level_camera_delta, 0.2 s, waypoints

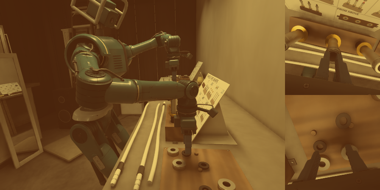R 142 324 544, 1 100 1, -16 1 -99, 54. L 162 146 880, 1 100 0, -16 0 -99, 13. Base. Camera 388, -2 23 97, 100 7 0

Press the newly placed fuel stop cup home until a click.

R500500500 L500503500500500500500
